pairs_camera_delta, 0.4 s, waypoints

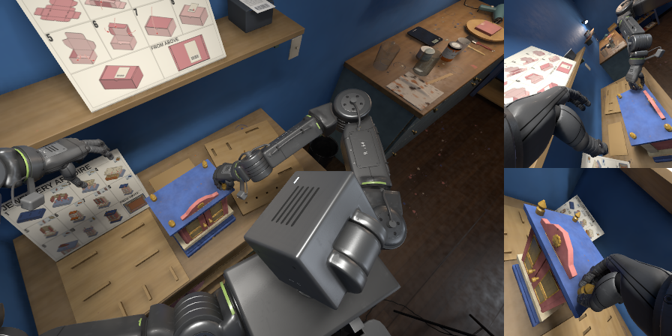R -94 62 828, -7 53 85, -92 -36 15, 10, tips 12 26 105, 20 47 106, 4 50 105, -8 36 47, -18 35 43. L -346 2 548, 5 39 92, -49 81 -32, 66, tips 13 0 105, 20 -78 106, 5 -79 105, -8 -33 55, -18 -33 50. Base. Camera 1069, 4 -53 -85

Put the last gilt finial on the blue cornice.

R: position x=+0 y=+1 z=+1 grip=+6 thumb thumb_x=+0 thumb_y=-3 thumb_z=+0 index index_x=+0 index_y=+3 index_z=+0 middle middle_x=+0 middle_y=+3 middle_z=+0 ring ring_x=+0 ring_y=+0 ring_z=+0 little little_x=+1 little_y=-2 little_z=+2 | L: position x=-1 y=+0 z=+0 grip=+1 thumb thumb_x=+0 thumb_y=+0 thumb_z=+0 index index_x=+0 index_y=+0 index_z=+0 middle middle_x=+0 middle_y=+0 middle_z=+0 ring ring_x=+0 ring_y=+0 ring_z=+0 little little_x=-1 little_y=+0 little_z=+0 | base forward=+0 left=+0 turn_left=+0.0
